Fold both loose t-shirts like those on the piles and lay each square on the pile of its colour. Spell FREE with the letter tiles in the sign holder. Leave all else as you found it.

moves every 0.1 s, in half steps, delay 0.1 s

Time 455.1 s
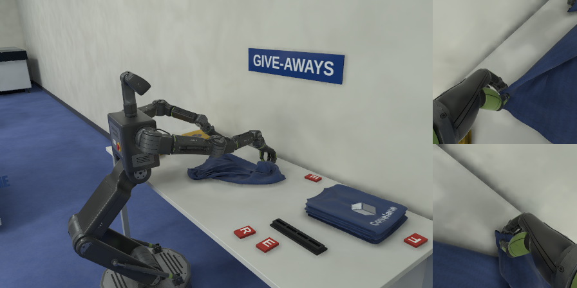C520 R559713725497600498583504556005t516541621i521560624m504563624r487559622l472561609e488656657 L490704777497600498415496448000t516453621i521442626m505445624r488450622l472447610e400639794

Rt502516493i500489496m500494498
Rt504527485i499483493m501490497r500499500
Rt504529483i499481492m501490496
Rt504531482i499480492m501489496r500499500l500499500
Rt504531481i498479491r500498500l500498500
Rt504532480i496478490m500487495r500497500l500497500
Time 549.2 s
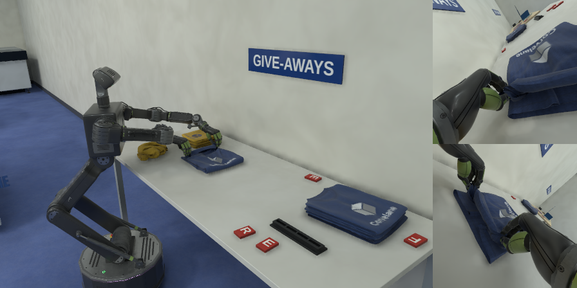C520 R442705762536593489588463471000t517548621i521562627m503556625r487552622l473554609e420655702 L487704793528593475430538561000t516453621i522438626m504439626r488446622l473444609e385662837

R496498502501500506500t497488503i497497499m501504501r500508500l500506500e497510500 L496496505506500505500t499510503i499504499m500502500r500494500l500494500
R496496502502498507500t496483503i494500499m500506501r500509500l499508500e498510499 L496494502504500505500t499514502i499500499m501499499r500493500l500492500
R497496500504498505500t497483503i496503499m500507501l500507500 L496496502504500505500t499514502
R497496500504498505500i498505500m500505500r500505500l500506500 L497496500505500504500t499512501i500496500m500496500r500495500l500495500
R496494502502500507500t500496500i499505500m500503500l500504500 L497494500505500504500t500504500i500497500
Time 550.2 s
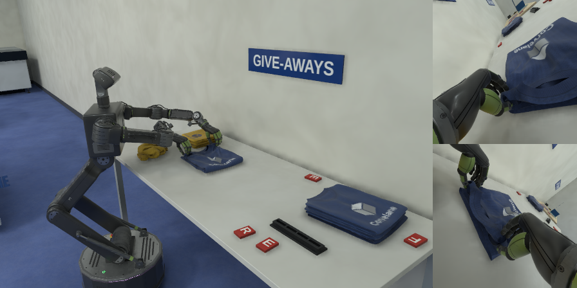C520 R440705765526596492592473471026t515526625i521567625m504567625r487568622l472570609e419658701 L485703796521596482428527563026t515473624i521433625m504432625r488432622l473430609e387657837

R494496508502498507500 L492496507505500506500r500499500
R491496513504496508500t500498500i500502500m500501500 L489494512505500506500t500502500i500498500r500499500l500498500
R490496517503498510500t500499500m500501500r500501500l500501500 L485496514505500506500m500499500r500499500
R489496522501498508500t500498500i500502500m500502500r500502500l500502500 L484496515508500506500t501502500m500498500r500498500l500498500
R493496520503496510500t500499500i500501500 L487496515508500506500m500499500
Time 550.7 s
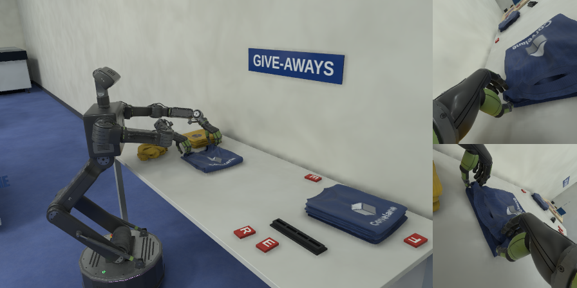C520 R439704768519598495594480472033t515523625i521571625m504571625r487571622l472573609e419658702 L483703799515598487426520564033t514477624i521429625m504429625r488429622l473427609e387655838

R496492512504496508500 L491492508505500506500t500501500
R502482504502498507500 L494482501505500506500
R506468499502500504500e506478499 L498468493504502505500
R508452496502500504500e511454498 L498452489503502502500
R508442496502500504500e513438499 L498442489503500502500
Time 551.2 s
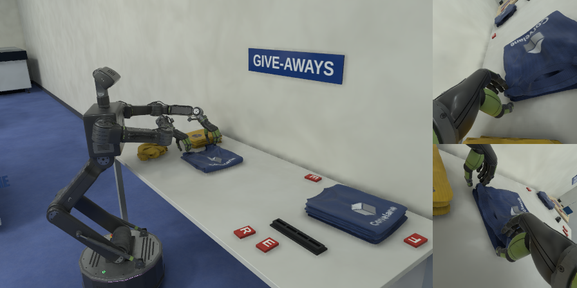C520 R438701772512599497596487474035t515522624i521572625m504572625r487573622l472575609e419656703 L481700801510599492425513565035t515478624i521429625m504428625r488427622l473426609e387651838

R508446496502500504500e511434498 L500444490505500504500
R505456496502500504500e507450498 L500456490504500505500
R502472497500500503500e502472501 L500474493
Re500490500
hold
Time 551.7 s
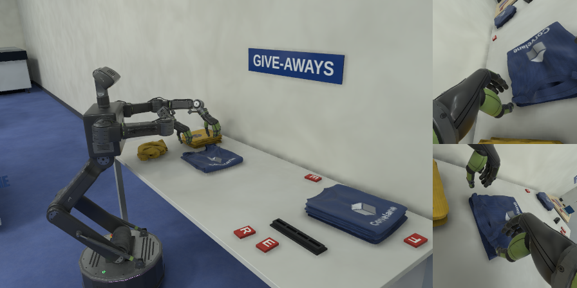C520 R440689771509600498596491474035t515522624i521572625m504572625r487573622l472575609e421642702 L481688799507600494425509566035t515478624i521429625m504428625r488427622l473426609e389645837

hold
hold
L497496498
R498496489500498500500t500499500e504490491 L494496491502502501500t500503500i500497500m500497500r500498500l500497500
R493490475e510476480 L489498482506504505500e506490495
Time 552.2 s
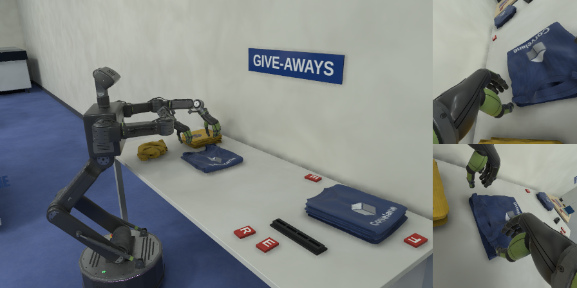C520 R440689771509600498596491474035t515522624i521572625m504572625r487573622l472575609e421642702 L481688800507600494425509566035t515478624i521429625m504428625r488427622l473426609e389645837

R490484463500496500500i500501500m500501500l500501500e514474468 L483502470510504510500t500505500i500495500m500496500r500496500l500496500e513486489
R487480453500496500500e515480459 L477500461510504510500m500497500e512482491
R487480446500496500500t500499500i500501500r500501500e514486453 L473504455510506510500t500505500i500496500m500496500r500495500l500496500e513488489
R487478443500494500500e513470452 L472502457510506510500i500497500
R487476443500494500500t500499500i500501500m500501500r500501500l500501500e510450450 L472504457510506510500t500504500i500496500m500495500r500495500l500495500
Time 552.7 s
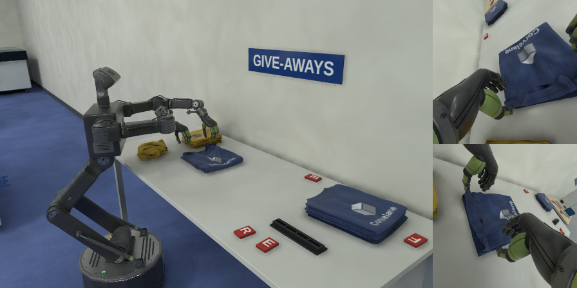C520 R438686761509600498597491477037t515521624i521573625m504573625r487573622l472575609e425637693 L477689792499600502428498569046t515484624i521423625m504423625r488422622l473420609e391642836

R487476441500496500500e506438445 L471504459510506510500
R488478439500496500500t500499500i500501500r500501500l500501500e499432447 L471506461510506510500t500505500i500495500m500495500r500496500l500497500
R489478440499496502500e495438449 L474506468510506510500l500497500
R492478440499496502500t500497500i500502500m500502500r500502500l500502500e497460443 L476508472508506509500l500498500
R496478435500496500500e497478436 L477514478505504506500
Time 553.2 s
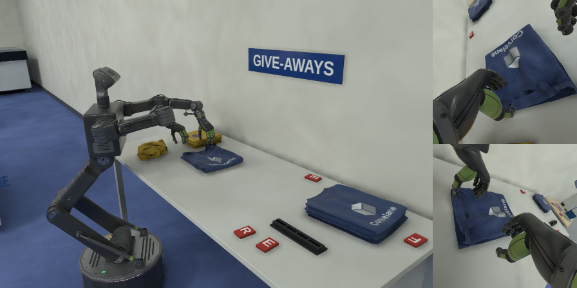C520 R436680746509600499598491481039t515520624i521574625m504574625r487574622l472576609e426621678 L469691783490599511432485572059t515490624i521416625m504416625r488416622l472414609e394639833

R498480432500496500500t501497500i500503500m500503500r500503500l500503500 L476520482505504504500
R498480432499494502500 L476524485505504504500
R501482438500494500500t500497500i500503500m500503500r500504500l500503500 L479524487505504504500
R502486454500496500500 L486526492504506505500
R501490471t500498500 L491526496504504505500
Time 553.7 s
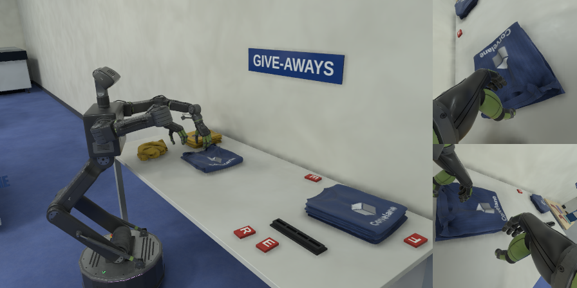C520 R435675729509600499599491486046t515516624i521578625m504578626r487578622l472580609e425617659 L463697778486598517436478574060t515491624i521416625m504416625r487416622l472413609e395641832

R498494489498498499500 L492524501503502502500
L491522506
L491518508502500501500
R498498499 L492510511t501496500i500502500m500501500r500501500l500501500
L489502515t501491500i500504500m500502500
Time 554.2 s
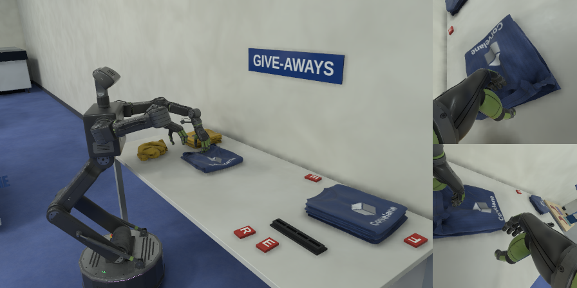C520 R436674725509600499599491488049t515515624i521579625m504579626r487580622l472581609e424617655 L461704779484597519438475575060t515491624i521416625m504416625r487416622l472413609e395643832

L485498517t500496500i500502500m500501500r500502500l500502500
L483498520t500501500m500502500
L482498524t500502500i500501500m500503500r500502500l500502500
L482496524m500502500
L482496524t500497500r500506500l500506500
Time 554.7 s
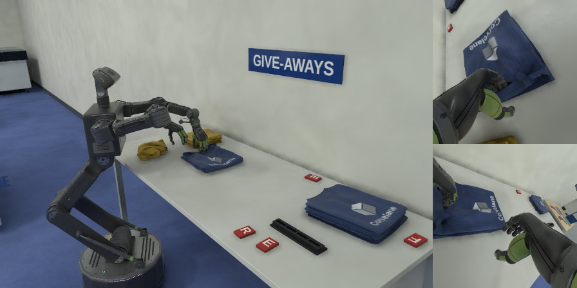C520 R436674725509600499599491488049t515514624i521579625m504579626r487580622l472581609e424617655 L458704785484597520438475575054t515487624i521418625m504418625r488418622l472416609e391644836

L482496521t500491499i500505500m500501500
L483498523t500496500i500503500m500502500r500505500l500505500
L483498523t501484497i500510499m500506499r500504500l500503500
L482498524t500500501i500503500m500505500r500501500l500501500
L481498523t500498500i500502500m500501500r500503500l500503500
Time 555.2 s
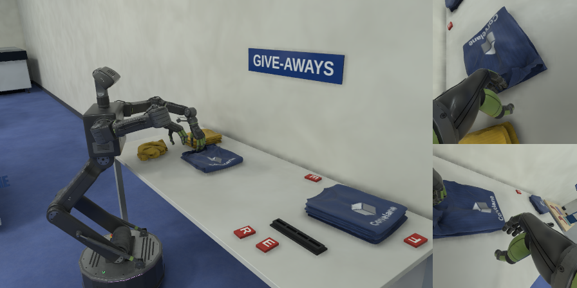C520 R436674725509600499599491488049t515514624i521579625m504579626r487580622l472581609e424617655 L454704791484597519438475575040t515478624i521425625m504422625r488425622l472423609e385644841

L484498518t500491499i500505500m500504500r500505500l500505500
L489496515t500498500i500501500m500501500
L492488507500498500500t500491498i500505499m500504499r500503500l500503500
L496476502496496495500t499508501i500498500m500502500r500498500l500498500
L498458499493494492500
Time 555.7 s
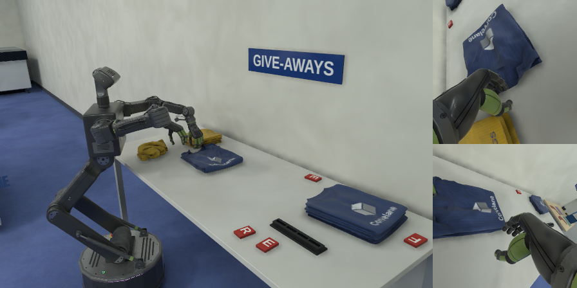C520 R436674725509600499599491488049t515514624i521579625m504579626r487580622l472581609e424617655 L450704796484597519438475574028t515471623i521430625m504426625r488430622l472428609e381644844

L500442500493492492500t500508501e483476513
L498438499492492494500
L500446497492492494500
L500462497494494495500
L498482499
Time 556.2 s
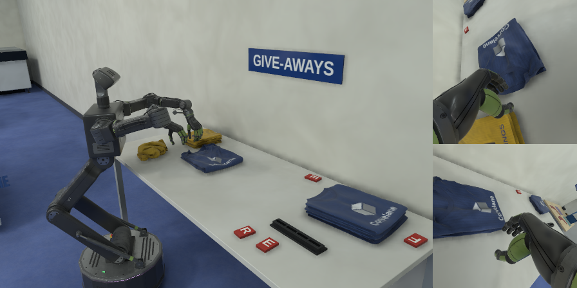C520 R436674725509600499599491488049t515514624i521579625m504579626r487580622l472581609e424617655 L450691796489599511431484571035t515478624i521428625m504428625r488428622l472426609e377639847

hold
hold
hold
hold
B504494497
B510483491
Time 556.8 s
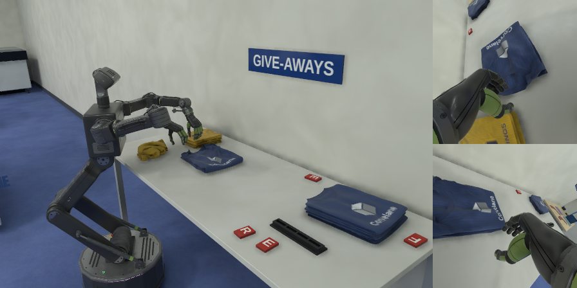C520 R436674725509600499599491487049t515514624i521579625m504579626r487580622l472581609e424617655 L451689796490599510431486571035t515478624i521428625m504428625r488428622l472426609e376639848

L503498492 B516471485
B522461480
R503502490502500501500 B527453477
B530448474
B531446472
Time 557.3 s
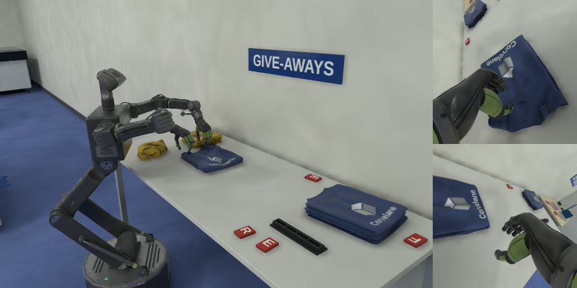C520 R449675700509600499598491481050t515514624i521579625m504579626r487580622l472581609e430617633 L468689769491599511436486575035t515478624i521428625m504428625r488428622l472426609e395639829

B530447473
B528451475
B524457478
B519466482
B513477488
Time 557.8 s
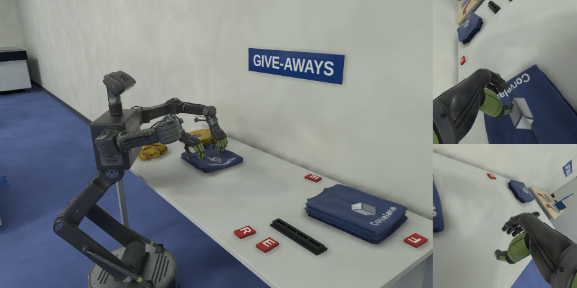C520 R463675664509600498596491472050t515514624i521579625m504579626r487580622l472581609e440617600 L489689731492599512443485581035t515478624i521428625m504428625r488428622l472426609e422639798

B507489494
hold
hold
hold
hold
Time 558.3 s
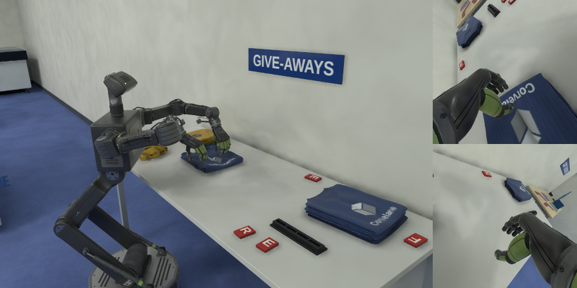C520 R465674660509600497595491470050t515514624i521579625m504579626r487580622l472581609e441617592 L492689726492599511444486582035t515478624i521428625m504428625r488428622l472426609e428639790

hold
hold
hold
hold
R503504520500502503500 L511498505498498499500t500501500m500499500r500499500l500499500
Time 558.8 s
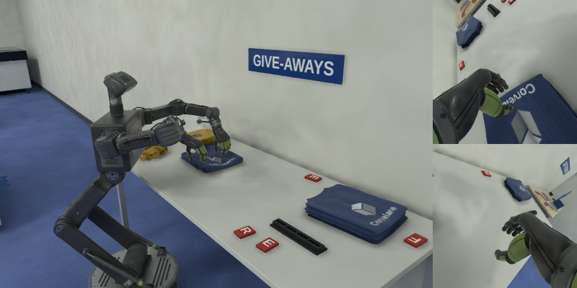C520 R465674659509600498595491470050t515514624i521579625m504579626r487580622l472581609e441617591 L492689726492599512444486582035t515478624i521428625m504428625r488428622l472426609e428639790

R510512540502504504500r500499500 L525500511498496499500t500502500i500498500m500498500r500498500l500498500
R516520556502506507500 L537500514498494499500
R519522566502506507500 L541500518498494499500t500502500m500498500r500498500l500498500
R522522575504506505500 L546500522498494499500
R522524578504506505500e516518579 L548502523500494497500t500502500i500498500m500498500r500498500l500498500
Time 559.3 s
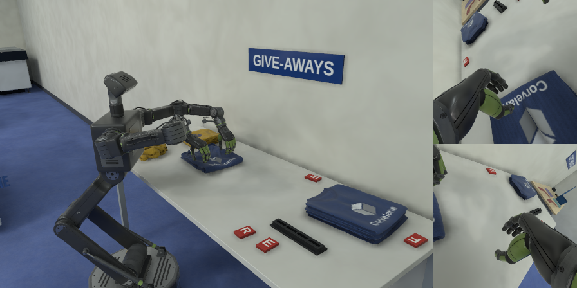C520 R469679672503600498594496466050t515514624i521579625m504579626r487579622l472581609e446620603 L501689730492599510441487579040t515480624i521426625m504426625r488425622l472423609e430640788

R522526581504506505500e511518583 L551500522500494497500m500499500
R523526584504504505500e509534586 L552500523500494497500t500502500m500499500r500498500l500498500
R521526583504504505500 L551500522498494499500m500499500
R522526578504506505500t500502500i500499500m500499500 L548500523498494499500t500502500i500498500m500498500r500498500l500498500
R521524570504506505500t500501500 L543500519500494497500
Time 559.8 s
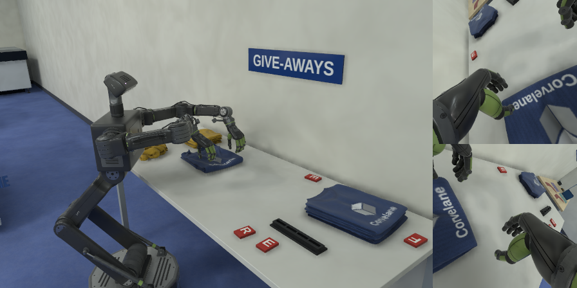C520 R476687695497600501592503461050t515514624i521579625m504579626r487579622l472581609e449628626 L516690737492599508436489576044t515483624i521424625m504424625r487423622l472421609e436641782

R517520562504506505500 L537500517500494497500t500502500i500498500m500498500
R513514549504506505500 L531498513500494497500
R508510536504504505500 L523498509500494497500
R504504518 L511498505
hold
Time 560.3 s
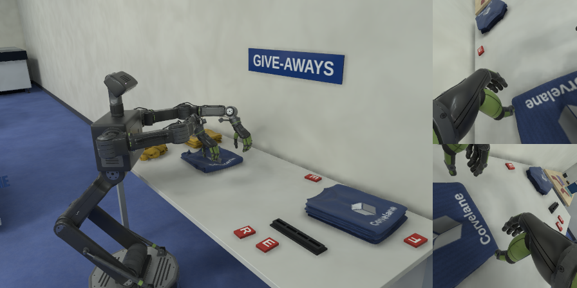C520 R480692710492600503590509457048t515515624i521578625m504578626r487579622l472581609e446634642 L524691741494600506432491573048t515485624i521422625m504421625r487422622l472420609e441642776

hold
hold
R502512497500502500500r500499500l500499500e499516504 L500510497m500501500
R504528495502504501500t500501500m500499500e500534503 L499526494t500498500m500500501e504506495
R504538495502504501500e500540503 L498538493t500499500m500501500e504502495
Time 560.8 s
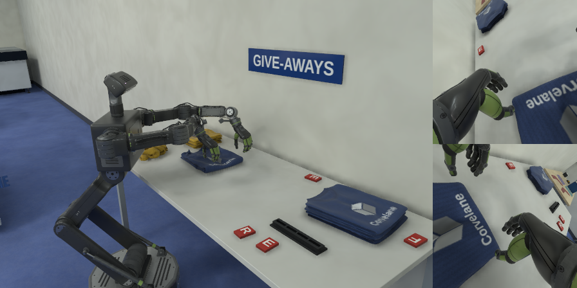C520 R480694710492600504589509456048t515515624i521578625m504578626r487579622l472581609e446635643 L525693741494600507432491573048t515485624i521422625m504422625r487422622l472420609e441642776

R505540494e499540502 L499538494502500501500e504518491
R504540495500502500500i500499500e496538505 L499538494i500501500
R504540495502504501500e496540505 L496540495
R501530498e496532502 L498528496
R497526498e496528505 L497526498
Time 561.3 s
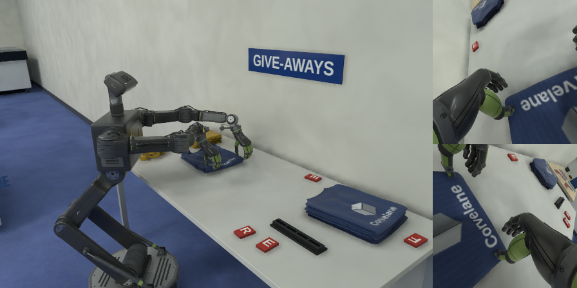C520 R482705709491599505588511453046t515516624i521577625m504577626r487579622l472580609e446645643 L525704740493599507432490573046t515484624i521423625m504422625r487422622l472420609e442646774

R497520498e496520505 L497520498
R500520497e496516505 L497520498
R500516497 L498516499
R497510498 L498510499
R497506498
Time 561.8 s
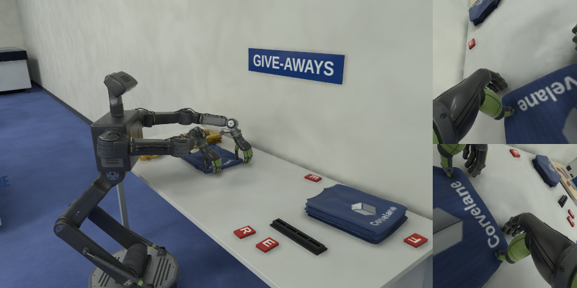C520 R482711709491599505588511453046t515516624i521577625m504577626r487579622l472580609e445651643 L525709740493599507432490573046t515484624i521423625m504422625r487422622l472420609e442649773

hold
hold
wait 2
R498502499t499501500 L497502498
R498504499 L497504498
Lt501500501
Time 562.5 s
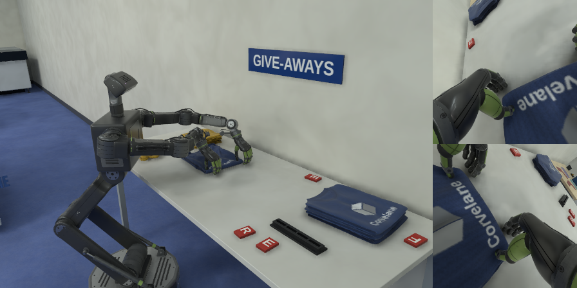C520 R482711709491599505588511453046t515516624i521577625m504577626r487579622l472580609e445651643 L525710740493599507432490573046t515484624i521423625m504422625r487422622l472420609e442650773

L498500499
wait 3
L498502499
hold
hold
L496502499t500500499
hold
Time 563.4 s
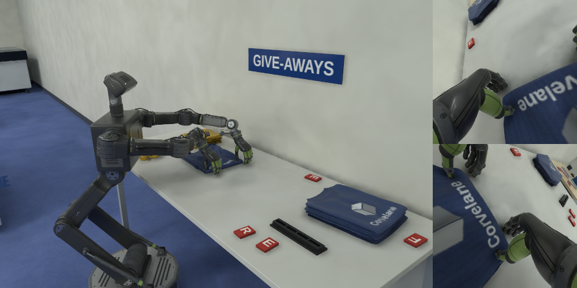C520 R482711709491599505588511453046t515516624i521577625m504577626r487579622l472580609e445651644 L525710740493599508432490573046t515484625i521423625m504422625r487422622l472420609e442650773

R500504497500500503500 L498504499503500502500
R500506497502500507500m500499500r500495500l500495500 L500504497505500506500i500499500r500504500l500504500
R498506496504500505500t501507500i500497500m500498500r500493500l500493500 L498502499505500506500t500493500i500503500m500502500r500506500l500506500
R497506498502500504500t501515498i500493499m500496499 L496502499505500504500t501484498i500508500m500504500
R496506499502500504500t502526494i499487498m500493498 Lt502470492i500515497m500508498
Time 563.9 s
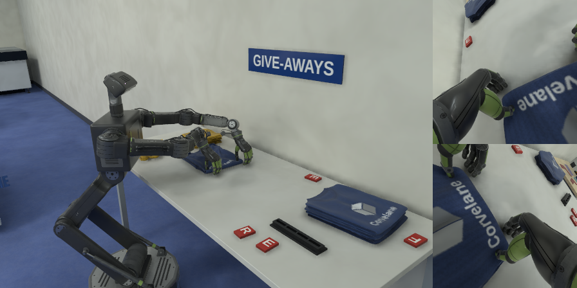C520 R482711709488599507587514454045t515517625i521576625m504576625r487574622l472576609e445652643 L525710740490599510433486573045t515483624i521423625m504423625r487425622l472424609e443650771

R493506500502500504500t502528492i499485497m500491498r500497500l501497500 L496504502503500502500t503468489i500518496m500510497r500503500l501503500
R496504499500500503500t503525491i500487497m500491498r500495500l501496500 Lt502483495i500510498m500508499r500505500l501505500
R497502498500500503500t502514495i500491498m500493499r500494500l500494500 L498500499503500502500t500500502i500503501m500504501r500507500l500507500
R497502498502500504500t500504500i500495500m500496501r500494500l500494500 L497498500503500502500t500505503r500506500l500506500
R496502499502500504500t500500501i500496500l500495500 L496500502503500502500t499505503m500502500r500505500l500505500
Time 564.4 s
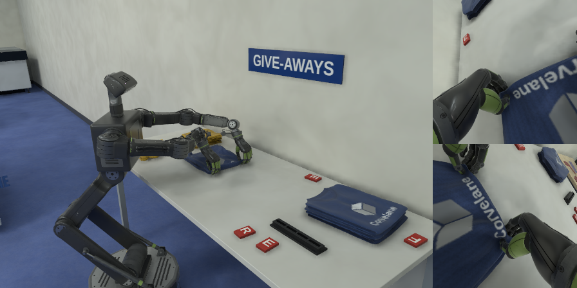C520 R481712709485598508587517454007t517542619i521563623m504565623r487567622l473569609e445652643 L524711740488598513433483572008t516457619i521436624m504433624r487432622l473431609e444649770

Rt500498502i500497500r500496499l500496500 L496500502503500502500t499505503i500501500m500502500r500504500l500504500
R493502500500500503500t499498502r500496499l500497500 L496500502503500502500t499505502l500503500
R493504500502500504500t499496502i500499500r500499500l500499500 L495502504503500502500m500502500r500502500l500502500
R493504500502498504500t498489503i500504501m500502501r500501500l500502500 L495502504503500502500t500503501i500502500r500502500l500502500
R492504501502498504500t499495502i500501500m500500501r500499500l500499500 L494502501503500502500t500498500i500504500m500503500
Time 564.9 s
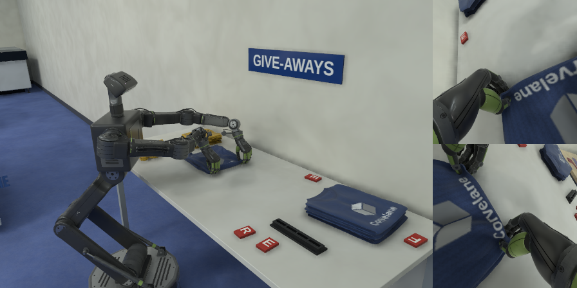C520 R481712709482598510586521454008t517540621i521563624m504563624r487561621l472563609e445652642 L524711740486598515433479572011t516462622i521437625m504435625r488439622l472437609e445649769

R493504502502500504500t500502500i500497500m500498500 L494502501503500502500t501492498i499507498m500504499
R493506502502500504500t501514495i500491498m500495498 L495502504503500502500t502483494i499511496m500507498r500501500l500501500
R492504501502500504500t503524489i499486495m500493497r500499500l500499500 L496502502503500502500t502481492i499513496m500507498r500502500l500502500
R493504500502500504500t504528486i499484494m501492497r500498500l500499500 L496502502503500502500t502481492i500512496m500507498
Rt503524488l500499500 L496504502503500502500t502483492r500502500l500502500
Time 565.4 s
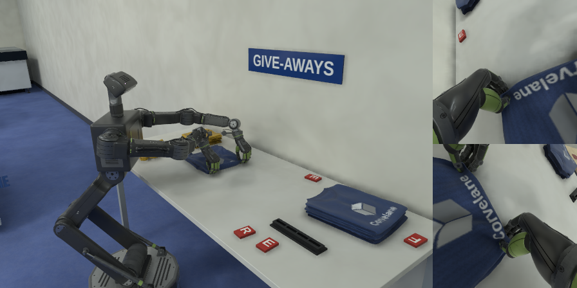C520 R480712710479597512586524455004t516541621i521561624m504561624r487560621l472562609e445653642 L523711741484597517434476571004t516458621i520440624m504439624r488441622l472439609e445648768

R498504499500500503500t503523489l500499500 Lt502485494r500502500l500502500
Rt503520491i500486496r500498500l500498500 L497502500502500501500t502489496i499510497
Rt502517492i500487496m500494498 Lt501492497i499508498m501505499r500502500
Rt502518492m500493498r500498500l500498500 Lt501490497i499509498l500501500
Rt502519492r501498500 Lt502487495i500511497m501506498
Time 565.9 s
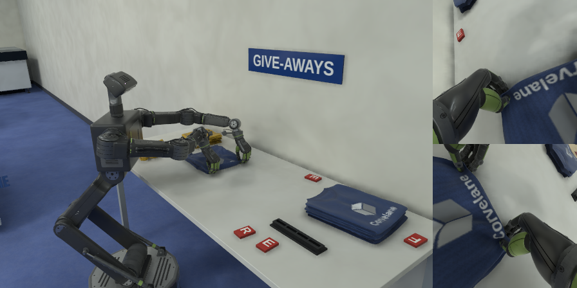C520 R480712710477597513585526454003t516542621i521561625m505561624r487558622l472560609e445653642 L523711741483597519434475571004t515458622i521440625m504439625r488444622l472442609e446648767

Rt503524489i499484494m500491497l500499500 Lt502482492i500513495m500508497l500501500
Rt504531483i499480492m500489496r500498500l500499500 Lt503476488i499517493m500510496r500501500l500501500
Rt505533481i499478491m500488495 Lt504472485i498519492m500511496
Rt505534479i498476490m501487494r500497499l500499500 Lt505466479i498523489m501513494
Rt504535478l500498500 L498504503t506465478i500524489r500501500l500501500
Rt504536477m501486494r500497499 Lt506465478i499525489m501514494
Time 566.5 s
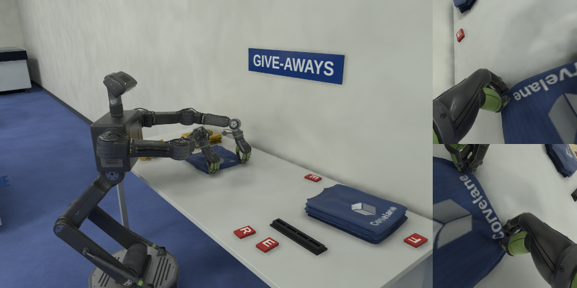C520 R480712710478597513585526455002t516543622i522560625m504560625r487557622l472558609e445653642 L523711741483597519434475571001t516457622i522441625m504441625r488446622l472443609e446648767

Ri500475489m500486494 Lr500501500l501501500
Lt506465478r500501500l501501500
Lt506464477i500526488m500514493r500501500l500502500
Rr501498500l500499500
R495506496t506536477 Lr500501500
Lt506464477
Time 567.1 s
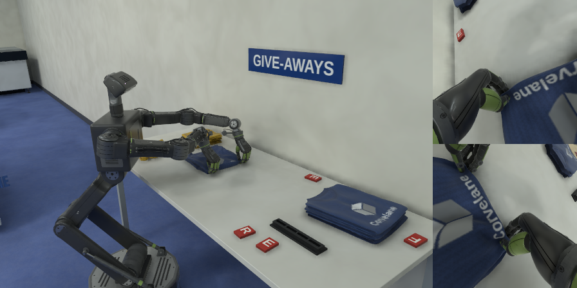C520 R480712710478597513585526455001t515543622i518560625m504559625r487556622l472556609e445653642 L523711741483597519434475571001t516457622i522441625m503441626r488447622l472446609e446648767

Rr500498499 Lm501515493
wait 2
R497500498498500499500 L497498500498500499500
R497492498495498496500 L500490500497498498500t506463477
R497484498496498495500m501486493 L502482501497498498500i497527488r500501500
R498478499496498495500i501474488 L503476500496498495500
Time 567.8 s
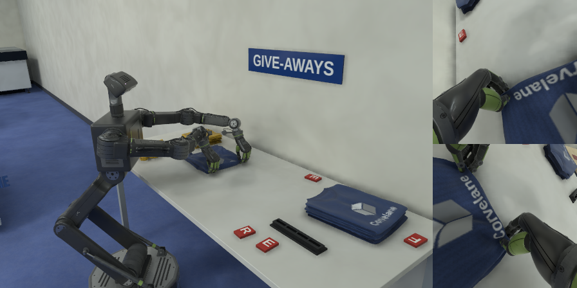C520 R480711710479597511586523455001t515544622i518561625m504559625r487555622l472555609e445652642 L524710741484597517433476571000t516456622i522440626m502442626r488448622l472446609e445648768

R501474498496500495500 L504472498496500495500i497528487l500501500
R501472498496500495500r500498500 L504470498496500495500t506463476m502515493
R502470497499498494500i497474488 L505470496495498496500
R504470498499498494500m501485493 L507470498495498496500r500501499
R508470496498498496500 L508470496497498498500m503515493
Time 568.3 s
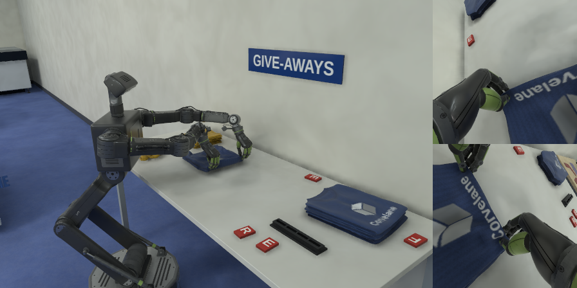C520 R481704710484598508588518455001t517544622i522560626m504559625r487554622l472555609e446649642 L526703741487598513432482571000t515456622i521440626m502442626r487449622l472447609e444646770

R508468496498498496500 L511468495498498496500r500501500
R513466492498498496500 L514466495498496496500l500501500
R517464490498496496500 L515464493498496496500
R521464488498496496500e501476498 L515462493497496498500
R524464488e501470498 L518462493497498498500
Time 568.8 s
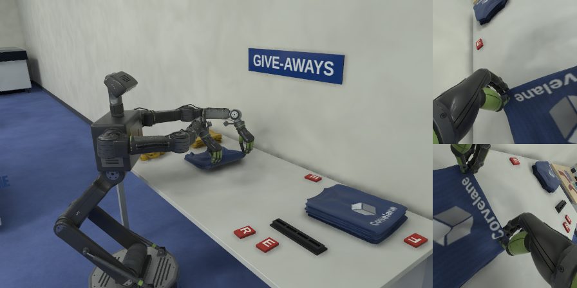C520 R485696709487599506589514457001t517544622i522561626m504559626r487554622l472555609e446644642 L530695740490599510429486569000t516456622i521441626m504442626r487450622l472448609e446643768

R525462489500498497500e501472498 L518462493498498496500
R524466488498496496500e500484500 L515466493500496497500e512486477
R521464488499496494500 L515464496498496496500e514480478
R518470489499496494500 L514468495498498496500e509484477
R514478491 L509478494497498498500e507494480
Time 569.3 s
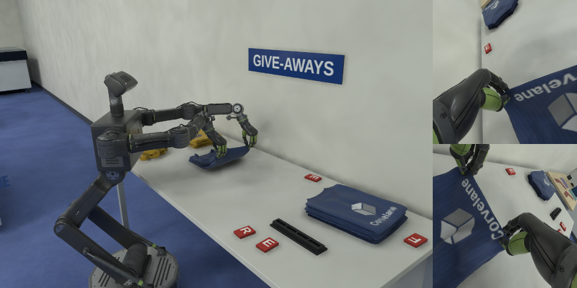C520 R492687706490599504591511460001t517544622i522561626m504559626r487554622l472555609e447638641 L535686739492599507427489568000t516456622i521441626m504442626r487450622l472448609e449638763

R512482494498498496500 L506480495497496498500e505490486
R505488496 L502488497e503496490
hold
hold
hold
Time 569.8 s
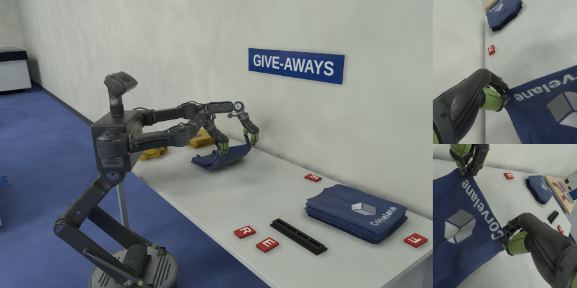C520 R495684705492600503592508461001t517544622i522561626m504559626r487554622l472555609e447636641 L537683739493600506426491567000t516456622i521441626m504442626r487450622l472448609e450637760

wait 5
B503497500
B509490500
B516483500
B522476499
B528470499
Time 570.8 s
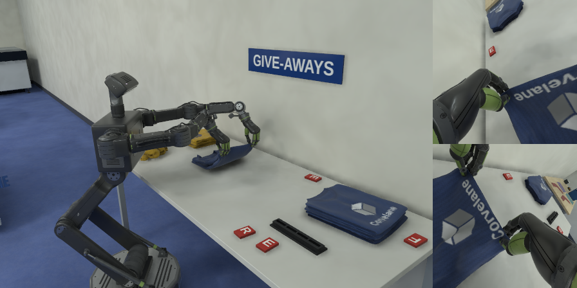C520 R498684702493600503592508461001t517544622i522561626m504559626r487554622l472555609e450636637 L540683735494600505426492566000t516456622i521441626m504442626r487450622l472448609e453637756

L498498496 B533465500
B537460500
B540456499
B543453499
B546451500
